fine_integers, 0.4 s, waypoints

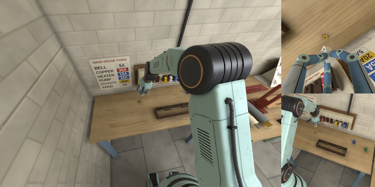R 574 170 979, 25 19 -95, 76 57 31, 13, tips 0 -10 142, 15 6 145, -16 7 145. Base. Head -3 48. Camera 50 206 1535, 67 -3 -75, -4 -100 0
57379,16991,97880,13285,26614,4286,1298,0,-994,14231,1496,578,14462,-1620,660,14474,0,0,0,-437,8424

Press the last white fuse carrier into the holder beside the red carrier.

59523,8088,101097,18023,21911,4565,1858,0,989,12905,-1998,-954,11757,1875,-874,11770,2,0,1,-438,8420
